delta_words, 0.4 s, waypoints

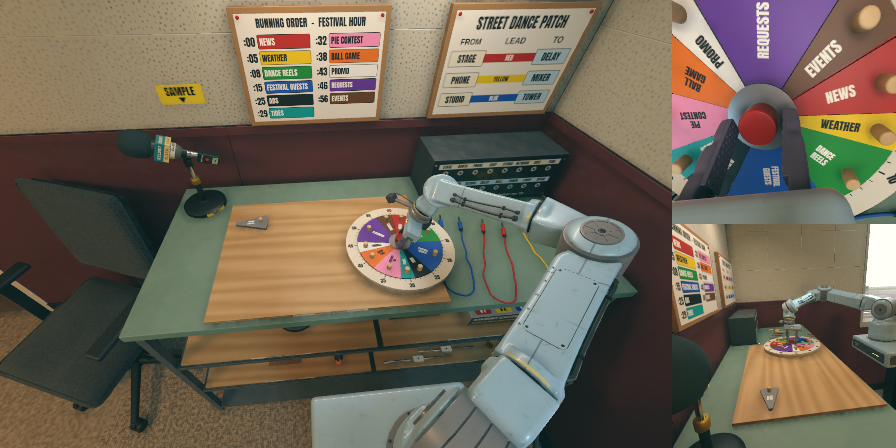R 207 637 603, -34 93 11, 30 0 95, 42. Camera 702, 0 71 71, 100 0 0

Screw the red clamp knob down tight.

R left 18 down 2 near 2 tipaway 2 ccw 47 tipright 14
